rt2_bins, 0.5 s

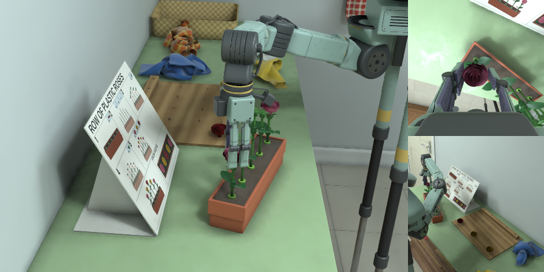R 598 537 184, 0 0 -100, 32 -95 0, 51. Base. Camera 603 1711 806, 5 -89 -44, -100 -7 3

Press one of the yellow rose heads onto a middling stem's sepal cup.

0 127 128 128 128 128 127 132 128 128 128
